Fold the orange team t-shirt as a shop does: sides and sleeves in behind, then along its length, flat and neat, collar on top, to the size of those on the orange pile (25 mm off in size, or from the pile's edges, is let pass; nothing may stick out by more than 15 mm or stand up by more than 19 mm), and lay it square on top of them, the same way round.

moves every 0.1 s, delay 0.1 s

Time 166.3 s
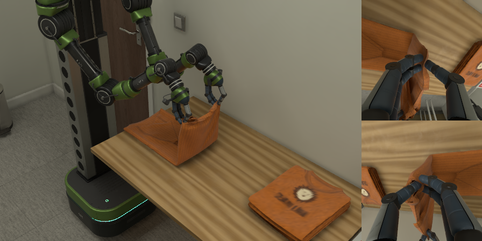C535 R503767630511599487434517573000t500491645i512503646m488503646e418762679 L541767666514599491583483447001t500513645i512495647m488495647e477767736

R518500489 L519499490 B484495500
R518499490 L518499490 B484496499
R518499491 L518499491 B485495499
R518498491 L518499491 B485495500
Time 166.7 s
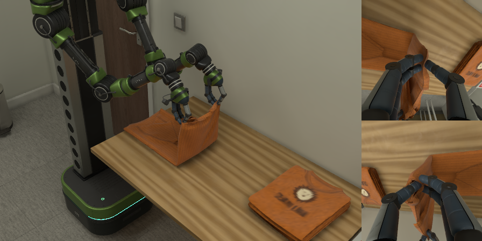C535 R503767630511599487434517573000t500491645i512503646m488503646e416758681 L541767665514599491583483447001t500513645i512495647m488495647e474763737

R517499490 L517499491 B485495500
R517499490 L517499491 B485496500
R516499491 L516498491 B486496500
R516499492 L516499492 B487496499
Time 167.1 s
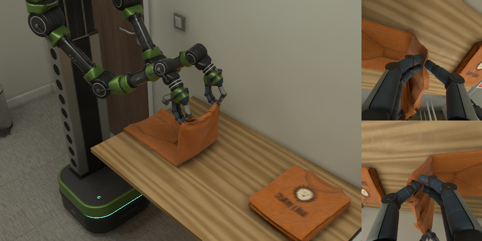C535 R503767630511599487434517573000t500491645i512503646m488503646e414753682 L541767666514599491583483447001t500513645i512495647m488495647e472760738

R516499492 L516499492 B487495499
R515499492 L515499492 B487496500
R514498492 L514498492 B488496500
R513498493499499499500 L513498493 B488496500
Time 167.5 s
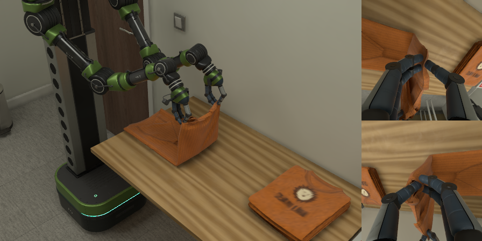C535 R503767630511599487434517573000t500491645i512503646m488503646e412749683 L541767666514599491583483447001t500513645i512495647m488495647e470757738

R513499493 L513499493 B488496500
R512499493 L512499494 B489497500
R511499494500500500500 L511499494 B490497500
R511499494 L511499494 B491497500
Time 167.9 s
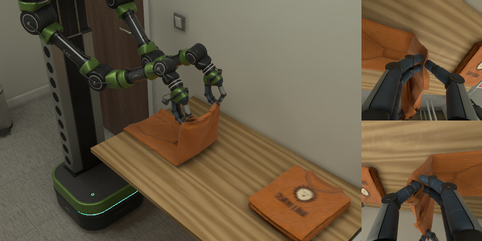C535 R503767630512598487434518573000t500491645i512503646m488503646e411745684 L541767666514599491583483447001t500513645i512495647m488495647e468754739

R510499495 L510499494 B492497499
R509499495 L509499495 B492498499
R508499495 L508499495 B492498500
R507498496 L507498497 B493498500
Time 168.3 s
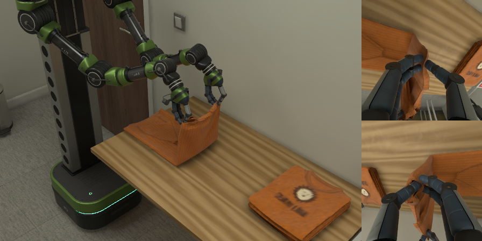C535 R503767630511599487434517573000t500491645i512503646m488503646e410741685 L541767665514599491583483447001t500513645i512495647m488495647e466751739

R506498497 L506498497 B494498500
R505499497 L505499497 B495498500
R504500497 L505499497 B496498500
R503499497 L504499497 B497499500
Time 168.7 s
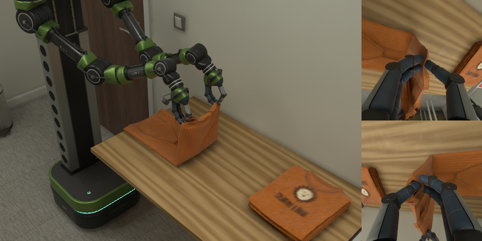C535 R503767630511598487434517573000t500491645i512503646m488503646e409738685 L541767666514599491583483447001t500513645i512495647m488495647e465749740

R503499498 L503499498 B497499500
L502499499
B498500500
R500499500
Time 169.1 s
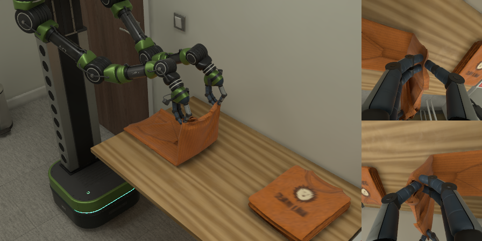C535 R503767630512598487434517573000t500491645i512503646m488503646e409736685 L541767665514599491583483447001t500513645i512495647m488495647e465748740

hold
R499498500
hold
L499499500
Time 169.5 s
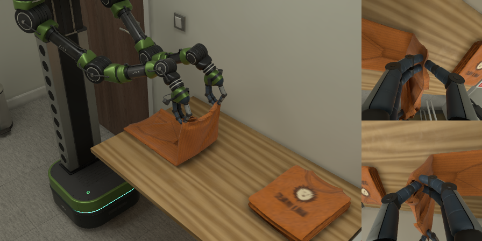C535 R504767630512598487434517573000t500491645i512503646m488503646e409736686 L541767665514599491583483447001t500513645i512495647m488495647e465748740

hold
hold
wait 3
R496495502 L496495503
R493490505499500499500 L493490506499500499500
